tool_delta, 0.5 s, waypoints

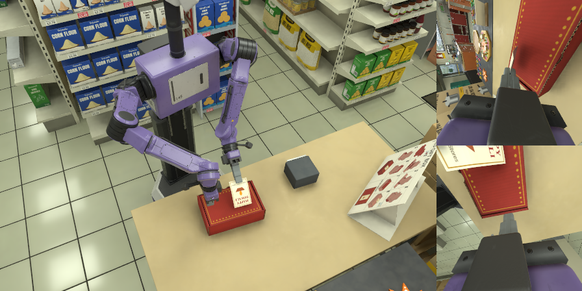R -50 1209 712, 0 100 0, 29 0 -96, 0. L 67 1210 817, 24 58 -78, -17 82 55, 0. Base. Camera 2181, -1 77 64, 100 1 0

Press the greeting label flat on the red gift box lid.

R500500500500500499500 L546492510501501500499 B500500500
